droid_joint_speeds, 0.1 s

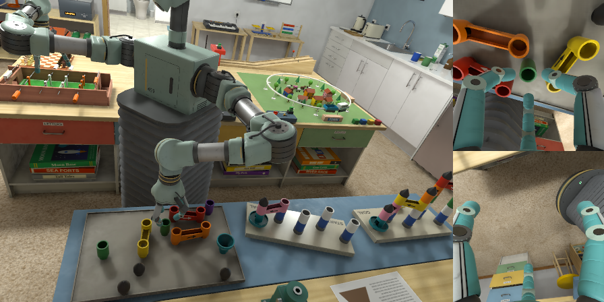R joints 96 25 74 115 36 124 -95, 164 -588 248, 0 0 -100, 0 100 0, 142, tips 0 -82 147, 71 41 147, -71 41 147. L joints 96 60 -111 122 -121 89 42, 400 294 92, 0 -1 -100, 99 11 -1, 44, tips 0 30 146, 26 -15 146, -26 -15 146. Torso joints 327. Base. Camera 906 669 777, -76 -33 -55, -50 85 17

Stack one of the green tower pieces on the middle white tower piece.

[0.00, 0.00, 0.00, 0.00, 0.00, 0.00, 0.00, 0.00, 0.000, 0.000, 0.000, 0.000, 0.000, 0.000, 0.000, 0.000, 0.000, -0.25, -0.02, -0.03, -0.07, -0.15, -0.19, 0.10, 0.69, 0.000, 0.000, 0.000, 0.000, 0.000, 0.000, 0.000, 0.000, 0.000, 0.000, 0.000, 0.000, 0.00]
